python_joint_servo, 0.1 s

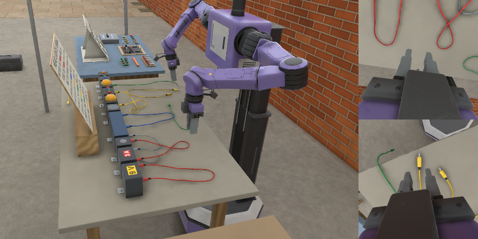R joints 39 102 105 139 -81 -78 -108, 244 -350 884, -17 3 -99, 15 99 0, 30. L joints 106 92 59 129 -72 -94 68, 364 359 947, 0 0 -100, 3 -100 0, 30. Torso joints 821. Base. Camera 744 1380 1569, -27 -84 -47, -96 28 5
right.servo_j([0.682, 1.776, 1.828, 2.425, -1.422, -1.369, -1.892])
right.gripper.move(0.030)
left.servo_j([1.852, 1.609, 1.029, 2.249, -1.250, -1.645, 1.179])
left.gripper.move(0.030)
torso.move(0.821)
base.move(0.000, 0.000, 0.000)

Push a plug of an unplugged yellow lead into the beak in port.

right.servo_j([0.676, 1.794, 1.809, 2.469, -1.455, -1.353, -1.865])
left.servo_j([1.852, 1.609, 1.029, 2.249, -1.249, -1.646, 1.179])
